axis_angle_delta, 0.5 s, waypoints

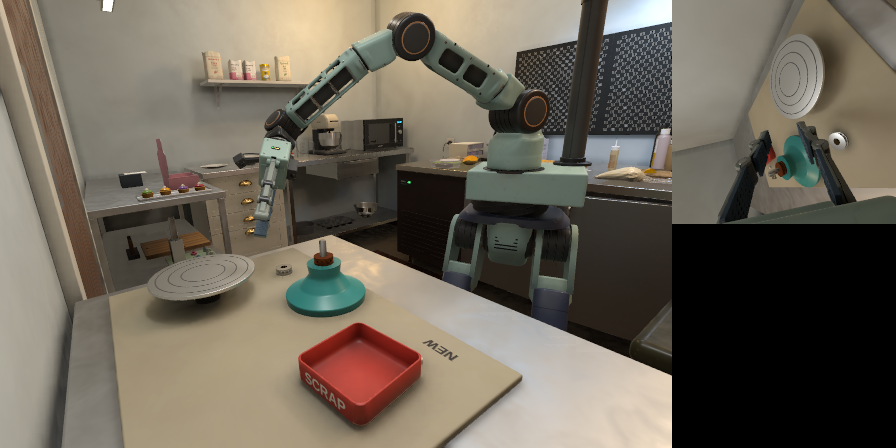R 617 -370 134, 72 36 -59, -38 -52 -77, 47. Camera 1077 101 306, -80 -53 -28, -53 84 -5

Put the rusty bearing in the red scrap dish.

position: 0.8 8.0 1.5; rotation: -0.59 0.61 0.53 34.6
